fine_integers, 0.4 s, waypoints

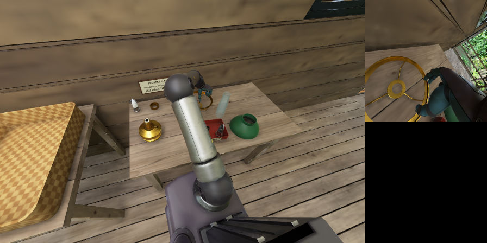R 643 -229 122, -13 -5 -99, 39 -92 -1, 66, tips 15 6 124, 24 88 125, 6 87 125, -10 40 66, -22 39 60. Base. Head -17 52. Camera 15 131 730, 59 -18 -79, -29 -96 0
64256,-22889,12247,30489,6222,-2186,6620,1465,620,12414,2411,8756,12545,627,8723,12502,-991,4001,6608,-2162,3865,5974,0,0,0,-2962,9063

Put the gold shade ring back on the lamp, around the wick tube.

64473,-23539,9772,30449,6217,-2131,6632,1482,615,12411,2414,8742,12545,555,8750,12509,-998,4033,6576,-2138,3857,5976,-2,0,0,-2953,9047
